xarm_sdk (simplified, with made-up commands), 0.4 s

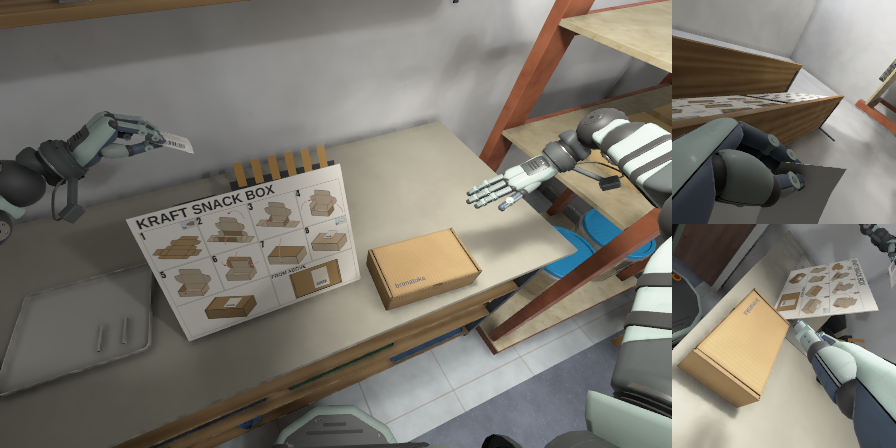R 542 -394 197, 0 0 -100, -9 100 0, 24, tips 47 87 62, 22 120 81, 4 129 86, -15 122 82. L 567 299 363, 52 -67 -53, -32 42 -85, 0, tips 13 -37 104, 20 -45 105, 6 -45 105, -9 -36 47. Base. Head -2 52. Camera 130 -2 676, 61 -2 -79, -3 -100 0
right.set_servo_cartesian([542.2, -393.8, 196.8, 179.7, -0.1, -174.8])
right.set_gripper_position(258)
right.move_thumb(46.7, 87.5, 62.2)
right.move_index(22.1, 120.3, 81.4)
right.move_middle(3.7, 128.9, 86.1)
right.move_ring(-14.8, 121.6, 81.7)
left.set_servo_cartesian([566.5, 299.2, 363.3, -121.8, 0.1, -142.5])
left.set_gripper_position(0)
left.move_thumb(12.7, -36.7, 104.1)
left.move_index(19.7, -45.0, 104.6)
left.move_middle(6.1, -44.7, 105.4)
left.move_ring(-8.6, -35.8, 46.8)
base.move(0.0, 0.0, 0.0)
head.move(-1.9, 51.9)

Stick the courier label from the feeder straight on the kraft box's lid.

right.set_servo_cartesian([542.7, -393.4, 196.5, 179.7, -0.2, -174.8])
right.set_gripper_position(255)
right.move_thumb(46.6, 87.2, 62.4)
right.move_index(22.0, 120.4, 81.2)
right.move_middle(3.7, 130.4, 83.7)
right.move_ring(-15.1, 120.9, 82.3)
left.set_servo_cartesian([553.1, 198.1, 378.4, -121.6, 0.0, -144.2])
left.move_thumb(14.2, -50.4, 98.6)
left.move_index(18.4, -38.7, 102.0)
left.move_middle(4.9, -37.5, 101.5)
